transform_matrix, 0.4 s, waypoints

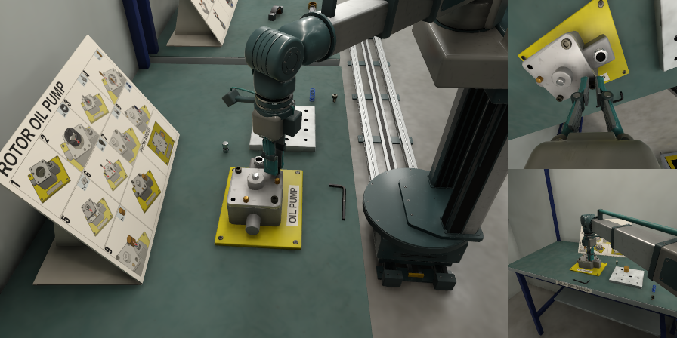R 542 598 949, 0 0 -100, -43 -90 -1, 11. Base. Camera 502 1197 1477, 10 -74 -67, -99 -10 -3
matrix: 0.903 -0.429 0.003 0.542 -0.429 -0.903 0.004 0.598 0.001 -0.005 -1.000 0.949; gripper: 0.011
base: 0.000 0.000 0.000

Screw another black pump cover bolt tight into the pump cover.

matrix: 0.577 -0.816 0.005 0.539 -0.816 -0.577 0.002 0.596 0.001 -0.005 -1.000 0.949; gripper: 0.000
